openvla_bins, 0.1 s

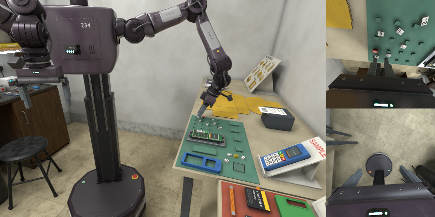R -374 -17 566, -2 92 40, -99 4 -15, 110. L 196 26 920, -41 80 44, -23 38 -90, 20. Base. Camera 1276, 2 -92 -40

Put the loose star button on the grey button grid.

128 128 128 128 128 128 255 128 128 129 128 127 130 47 128 128 128
